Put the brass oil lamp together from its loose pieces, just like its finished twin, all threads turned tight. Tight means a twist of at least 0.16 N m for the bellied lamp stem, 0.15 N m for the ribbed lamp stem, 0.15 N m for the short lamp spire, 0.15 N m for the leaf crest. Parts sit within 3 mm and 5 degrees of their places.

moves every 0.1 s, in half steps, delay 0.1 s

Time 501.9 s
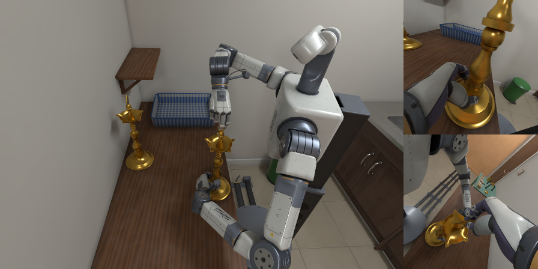C540 R527628419500600500507500400000t514541623i524553624m505558626r490543556l478542551e536598522 L527718419562564546552510415041t515480624i524421625m506428626r490457556l478458551e559672315

Rt500498500i500502500m500502500 Lt500502500i500498500m500498500
Rt500496500i500504500m500504500 Lt500504500i500496500m500495500
Rt500489500i501511500m500510499r500499502l500499501 Lt500510500i500490500m500486500r500501502l500501501
Rt501481500i500520500m500518499r500497503l501497503 Lt501510500i500490500m500488500r500500504l501503503
Ri499518500m501511499r500498506l500498504 L501500502i499497500r500501504l500501503
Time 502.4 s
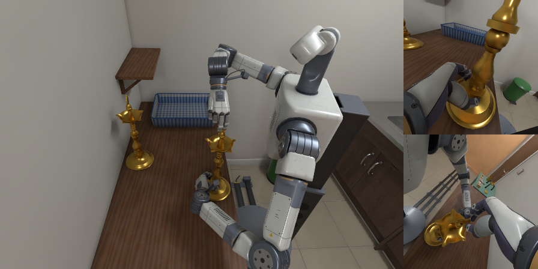C540 R526628419500600500506500400022t514530624i525564625m505569625r490541557l478541552e536598522 L526718418562564546553510416061t515490624i524412625m506416626r490458558l478459552e559672315

Rt501490500i499510500m501505500r500499504l501498506 Lt500502500i499503500m500498500r500503504l501501505
Rr500500503 Lt500499500r500503504l500501504
Rr500500502l501500504 Li500502500r500501504l501501504
Rr500500502 Lr500499503
Rr500500502 Lr500500502
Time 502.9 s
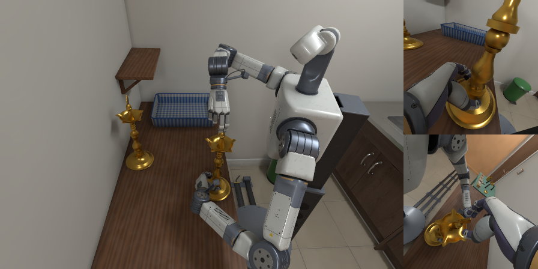C540 R526628419500600500506500400040t515520624i524574625m506574625r490540563l479539558e536597522 L526718419562564546553510416062t515492624i524415625m506414626r490460564l479461558e559672315

Rr500500502l500500501 Lr500500502l500500501
Rr500500502
R500498500r500500502
R497496499 L497500499
R497484499 L491498495
R498466501 L484494490
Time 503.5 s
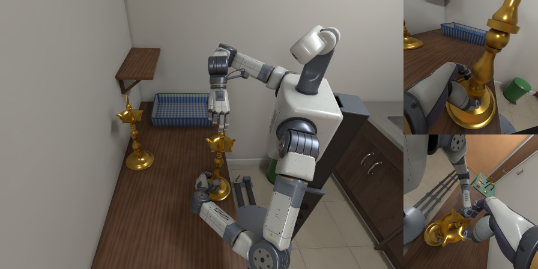C540 R526627419500600500506500400040t515520624i524574625m506574625r490540566l478539559e536597522 L525718418562564546553510415062t515492624i524415625m506414626r490460566l478461559e559672315

R501450513500504500500 L477488484
R506444531500506500500 L470482479
R511444561500512500500 L465472477
R517450592500516500500e555484576 L463460478
R521460614500520500500e574490591 L459450473497502504500
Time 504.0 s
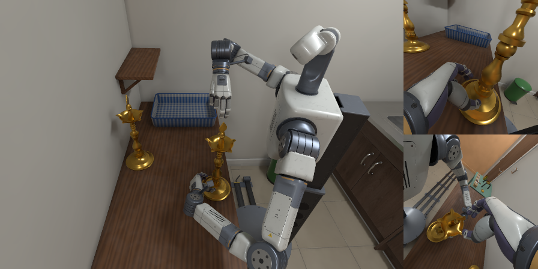C540 R528613431500600499498499400040t515520624i524574625m506574625r490540566l478539559e543592531 L517712413562564546553510416062t515492624i524415625m506414626r490460566l478461559e555669314

R522470622502522499500e582504594 L453446462496506511500
R518488624502522499500e589516591 L443446445491510519500
R512512620502522499500e594532586 L433450428487514528500
R509532622499522498500e602546580 L426452418484518536500
R506544621499522498500e609550572 L425454416483520539500
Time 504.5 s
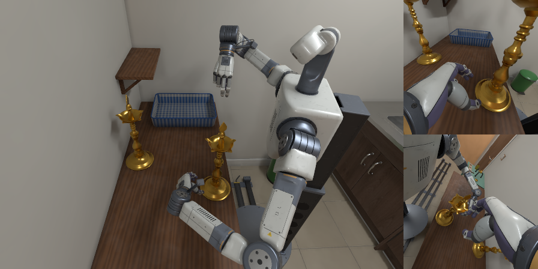C540 R532613463500600499478499403040t515520624i524574625m506574625r490540566l478539559e567598554 L501699397551579534542512410062t515492624i524415625m506414626r490460566l478461559e548658308

R506550621502522499500e612548560 L427454415481520540500
R506552621502522499500e618542548 L426454413481520540500
R507550618502520499500 L426456413483520539500
R507550618502520499500 L426456413483520539500
R505552619502522499500 L430456416483520539500
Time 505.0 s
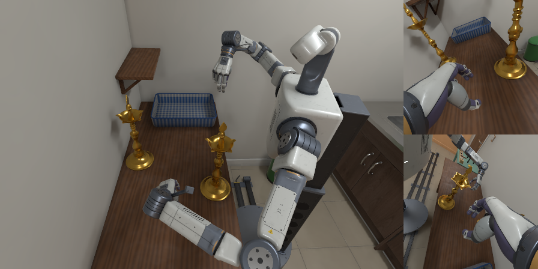C540 R534626494501600499459499409040t515520624i524574625m506574625r490540566l478539559e598609566 L481688374523596513521509403062t515492624i524415625m506414626r490460566l478461559e543648305

R506552621502522499500 L433458419482518537500
R506548616500522500500 L444466433486514531500
R504546613501522502500 L461478454491510522500
R504540598503518501500 L478488473494506511500
R503528567502512499500
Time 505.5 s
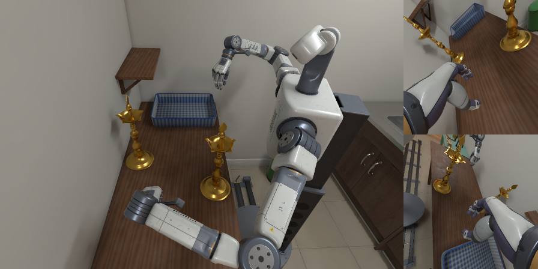C540 R535638524500600499443499418040t515520624i524574625m506574625r490540566l478539559e622612566 L467680358500600502508502400062t515492624i524415625m506414626r490460566l478461559e540643304

R502516537 L496500497498500501500
R500506513
R499502503
hold
hold
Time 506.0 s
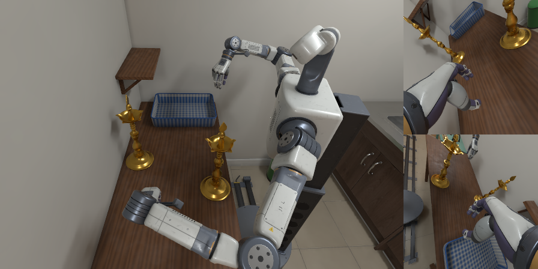C540 R536641529501600499441500420040t515520624i524574625m506574625r490540566l478539559e624612566 L467680358499600501508501400062t515492624i524415625m506414626r490460566l478461559e540643304

hold
hold
hold
hold
hold
R499498498
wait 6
R500500500500502500500
hold
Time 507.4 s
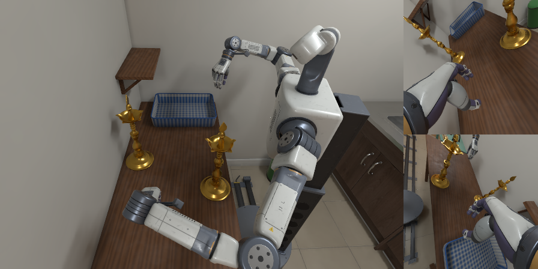C540 R535640528501600499441500420040t515520624i524574625m506574625r490540566l478539559e624613566 L467680358500600501508501400062t515492624i524415625m506414626r490460566l478461559e540643304

hold
hold
hold
hold
hold
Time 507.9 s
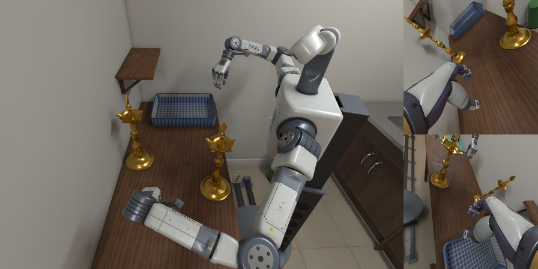C540 R535640528501600499440500420040t515520624i524574625m506574625r490540566l478539559e624612566 L467680358500600501508501400062t515492624i524415625m506414626r490460566l478461559e540643304

hold
hold
hold
hold
hold
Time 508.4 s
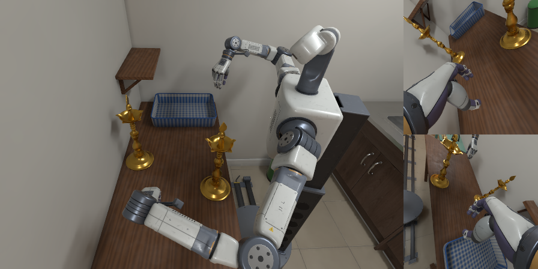C540 R535640528501600499440500420040t515520624i524574625m506574625r490540566l478539559e624612566 L467680358500600501508501400062t515492624i524415625m506414626r490460566l478461559e540643304

done
